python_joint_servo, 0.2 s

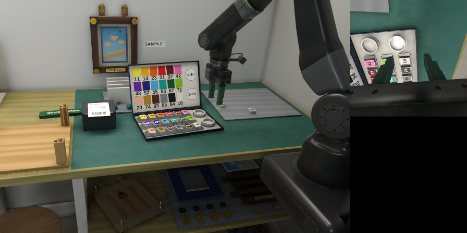R joints -30 37 96 0 47 113, 481 165 932, 0 0 -100, -99 -12 0, 55. Torso joints 487. Base. Camera -512 598 1382, 86 -25 -45, -25 -97 5
arm.servo_j([-0.518, 0.649, 1.682, -0.004, 0.812, 1.975])
arm.gripper.move(0.055)
torso.move(0.487)
base.move(0.000, 0.000, 0.000)

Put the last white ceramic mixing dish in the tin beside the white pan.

arm.servo_j([-0.529, 0.623, 1.726, -0.003, 0.794, 1.987])
arm.gripper.move(0.090)
